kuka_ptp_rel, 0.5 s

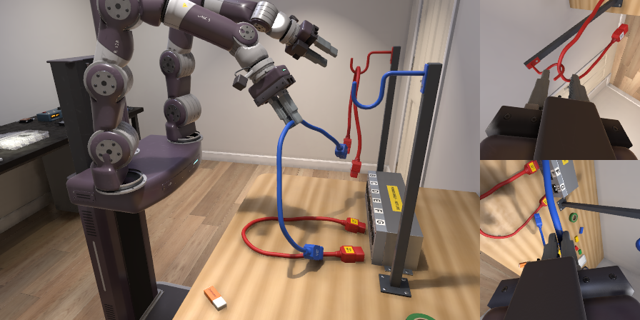R joints -24 5 2 107 -36 41 -30, 494 -90 334, 59 -16 -79, 77 -19 61, 10. L joints -10 -1 5 99 -55 36 -62, 546 212 451, 78 35 -51, -62 43 -65, 36. Torso joints 635. Base. Camera 604 -839 540, -29 88 -37, 95 30 -3

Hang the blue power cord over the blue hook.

R: PTP_REL {A1 9.10, A2 -0.46, A3 -4.76, A4 -7.26, A5 -1.01, A6 -2.11, A7 -27.34}
R: GRIP(0.0)
